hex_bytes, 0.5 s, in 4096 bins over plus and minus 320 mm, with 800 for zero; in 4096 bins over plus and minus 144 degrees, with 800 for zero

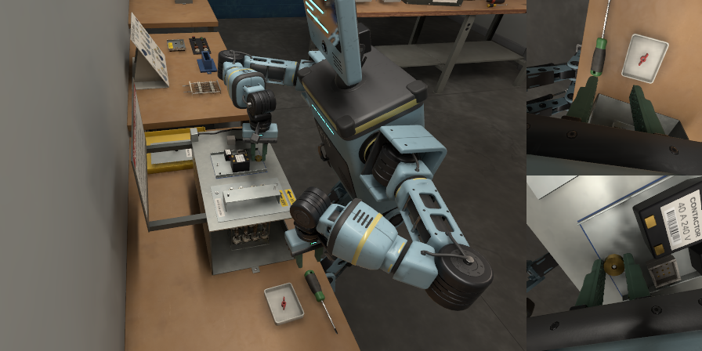R 29 735 929, 1 100 -1, -100 1 -5, 24. L 166 760 537, 13 99 4, -94 14 -32, 42. Base. Camera 1715, 4 66 75, 100 -6 0

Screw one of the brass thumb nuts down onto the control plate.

7FF7FA8007FF7FF74AFF88008008008008008009F1800800800
